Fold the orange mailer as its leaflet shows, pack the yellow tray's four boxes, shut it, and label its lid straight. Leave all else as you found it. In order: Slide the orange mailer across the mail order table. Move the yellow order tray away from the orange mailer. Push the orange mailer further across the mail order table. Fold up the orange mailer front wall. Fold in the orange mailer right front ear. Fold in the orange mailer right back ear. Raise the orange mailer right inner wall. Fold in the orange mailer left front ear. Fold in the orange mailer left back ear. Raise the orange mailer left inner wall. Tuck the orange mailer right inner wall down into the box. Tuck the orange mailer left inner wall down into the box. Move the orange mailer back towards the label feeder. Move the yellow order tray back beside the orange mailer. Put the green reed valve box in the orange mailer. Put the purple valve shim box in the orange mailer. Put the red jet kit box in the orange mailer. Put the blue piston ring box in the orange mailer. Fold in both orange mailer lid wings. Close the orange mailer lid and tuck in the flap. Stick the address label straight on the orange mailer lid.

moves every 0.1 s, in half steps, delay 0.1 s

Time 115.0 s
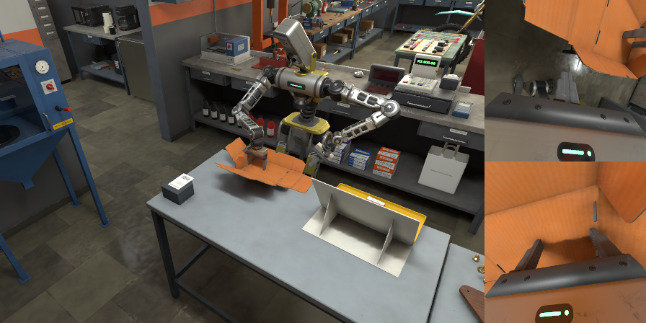C534 R515774632500600500418500557090e491720700 L589768625442581504430448548000e679681617

L450506501
L442508501500500500500e454532464
L445504498e455526467
L456490477506504497500e466502472
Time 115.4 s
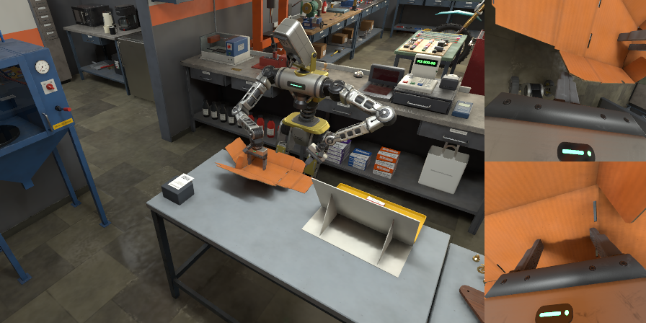C534 R515774632500600500418500557090e491720700 L581769625442581504430447548000e673686612

L464474456511506494500
L455468454511508491500
L443472467511510491500
L432478489512510490500
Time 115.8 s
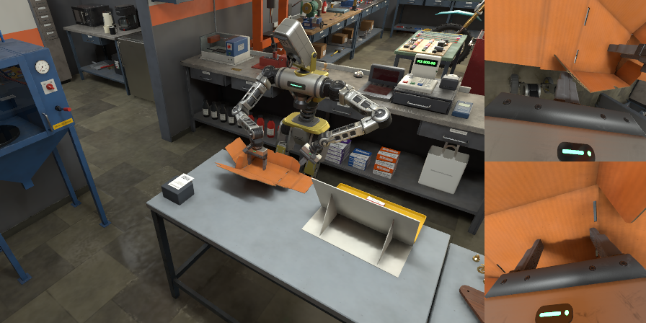C534 R515774631500600500418500557090e491720700 L570764618447584512430448549000e665686605

L428486508511508488500
L436498531506508487500
L450508552504506484500
L470524562504506484500e426514484
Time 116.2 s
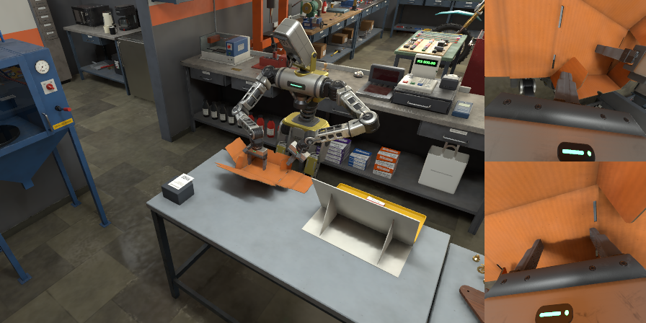C534 R515774631500600500418500557090e491720700 L557762620455587521429451550000e648687598

L486534557504504484500
L502510504501500499500
L515476448498496514500
L539472427495492520500
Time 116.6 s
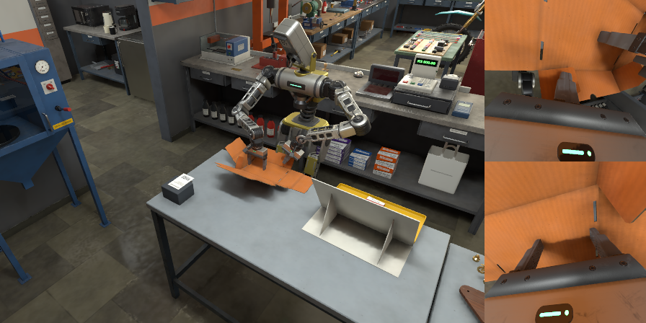C534 R515774631500600500418500557090e491720699 L553765629463590523426456551000e638690595

L559488432495490520500
L552498425498492517500
L530498411503496514500
L514500405508498512500
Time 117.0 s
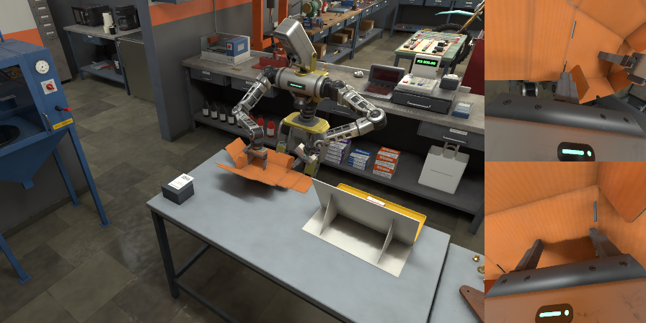C534 R515774631500600500418500557090e491720700 L564761611447583518431446548000e657685601

L507502403506500514500
L494508405506500514500
L482516407506498514500
L468520411506498514500
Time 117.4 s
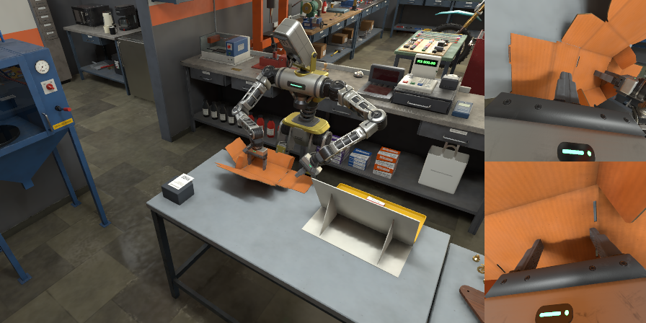C534 R515774631500600500418500557090e491720700 L565761592440577521435438544000e659687602

L459522414506498514500e435540482
L455524413506498514500e426544486
L457524417505498513500e420544490
L461524456503498508500
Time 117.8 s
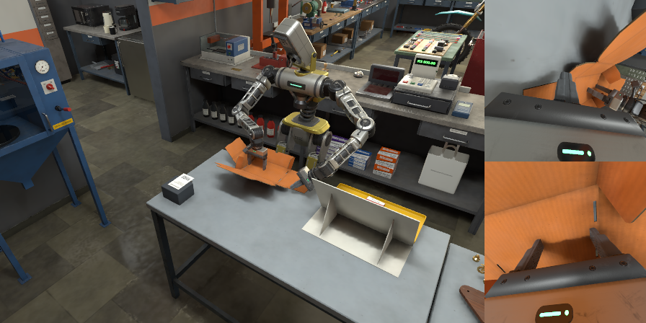C534 R515774631500600500418500557090e491720700 L557766573432569524442429540000e646696599

L462520503
L464520524
L466518526
L477512517
